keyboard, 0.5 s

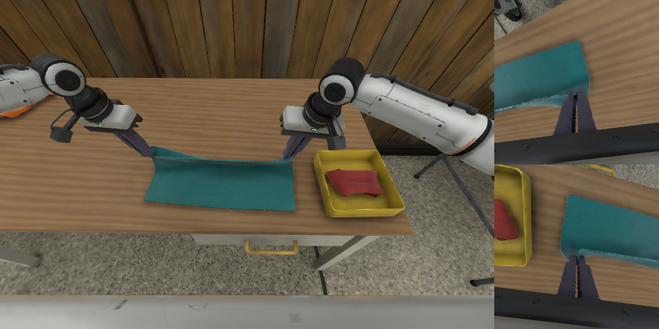R 117 466 368, -17 97 16, -98 -17 -3, 5. L -284 465 376, 18 98 13, -96 15 24, 5. Base. Head 0 55. Camera 1350, 0 81 58, 100 0 0

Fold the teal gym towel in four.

R> a5 f24 s33 i3 l1 x1 L> a7 f24 s28 i3 e9 j2 x1
